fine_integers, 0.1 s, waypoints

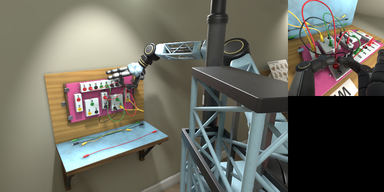R -372 799 1052, -66 15 -74, -73 -38 57, 2, tips 0 -13 158, 30 123 158, 0 12 160, -30 124 158. Base. Camera -343 -390 1342, 8 95 -29, 100 -9 -1
-37247,79937,105232,21946,-15628,-9597,171,0,-1328,15845,3034,12340,15803,0,1173,16023,-3034,12366,15797,0,0,0

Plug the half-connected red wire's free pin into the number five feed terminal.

-37720,80586,104996,21957,-15630,-9582,25,0,164,14789,3034,11563,16423,0,-1489,14265,-3034,11586,16421,-10,2,6
